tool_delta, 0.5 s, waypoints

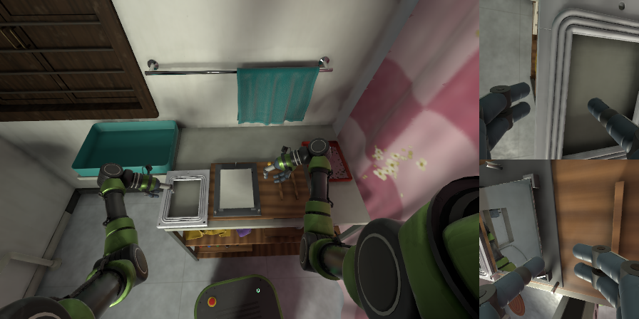R 138 762 449, -39 92 -1, 92 39 3, 30, tips 0 -24 145, 12 23 146, -12 23 146. L -335 825 409, 26 95 14, 96 -27 2, 61, tips 0 40 146, 12 -39 146, -12 -38 147. Base. Head -11 54. Camera 1662, 0 81 58, 100 0 0

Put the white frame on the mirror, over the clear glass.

R500500500500500500501t500501500i500500500m500500500 L495491533500500500484t500493499i500506500m500505499 B500500500
